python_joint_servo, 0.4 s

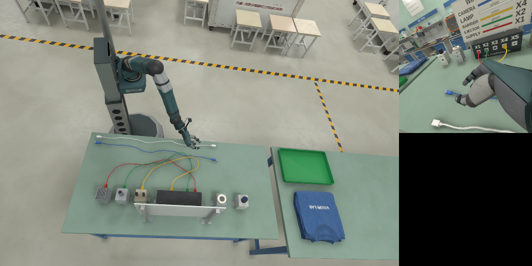R joints 60 51 101 -35 75, 439 -585 932, 82 -26 -51, -35 -93 -9, 17, tips 14 25 124, 15 70 125, 6 44 74. Torso joints 660. Base. Camera 103 -1211 2248, 24 46 -85, 96 -23 14
arm.servo_j([1.049, 0.882, 1.768, -0.604, 1.301])
arm.gripper.move(0.017)
arm.move_thumb(0.014, 0.025, 0.124)
arm.move_index(0.015, 0.070, 0.125)
arm.move_middle(0.006, 0.044, 0.074)
torso.move(0.660)
base.move(0.000, 0.000, 0.000)

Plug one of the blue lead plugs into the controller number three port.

arm.servo_j([1.054, 1.127, 1.436, -0.566, 1.235])
arm.gripper.move(0.016)
arm.move_thumb(0.015, 0.025, 0.124)
arm.move_index(0.015, 0.069, 0.125)
arm.move_middle(0.006, 0.043, 0.073)
base.move(0.000, 0.000, 0.001)
